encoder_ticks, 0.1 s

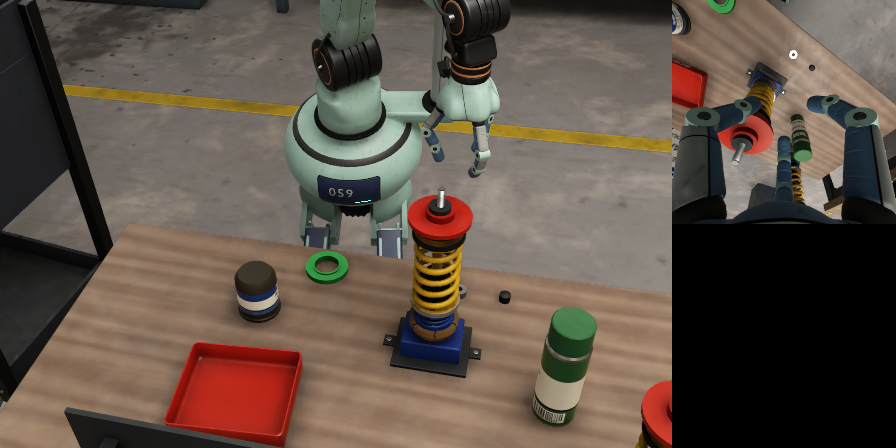R joints -31 7 86 -6 78 -51, 395 223 372, -1 0 -100, 12 99 0, 60, tips 0 -38 146, 33 19 146, -33 19 146. Torso joints 166. Base. Camera 1410 129 1097, -75 -9 -65, -8 100 -4
1692,2128,3030,1984,2931,1469,60,0,-38,146,33,19,146,-33,19,146,166,0,0,2048

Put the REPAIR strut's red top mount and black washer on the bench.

1725,2164,2906,1991,3015,1445,60,0,-38,146,33,19,146,-33,20,146,166,0,0,2048
